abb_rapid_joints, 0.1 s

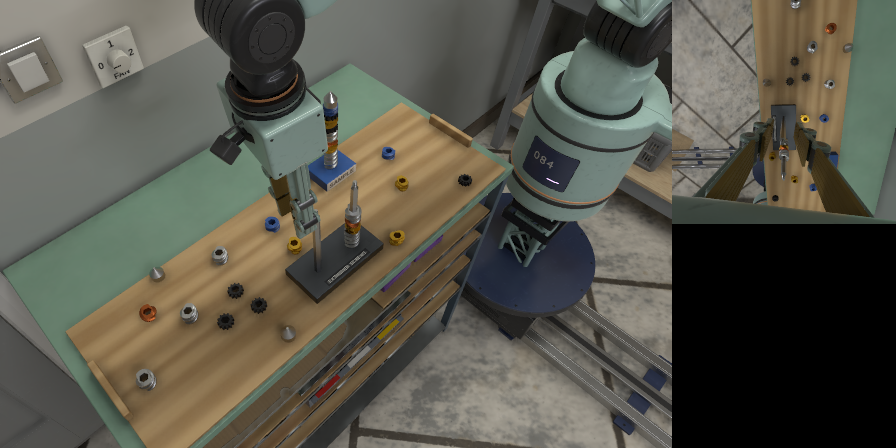R joints 9 37 82 0 66 1, 847 -126 234, -9 1 -100, -16 -99 0, 42. Torso joints 86. Camera 1145 269 858, -42 -43 -80, -72 69 0
MoveAbsJ [8.7,36.7,82.2,-0.1,66.4,0.6], vmax, fine, tool0;
g_MoveTo 41.6;
Set_torso [85.5];

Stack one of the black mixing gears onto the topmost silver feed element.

MoveAbsJ [9.6,40.4,79.3,0.2,63.3,8.1], vmax, fine, tool0;
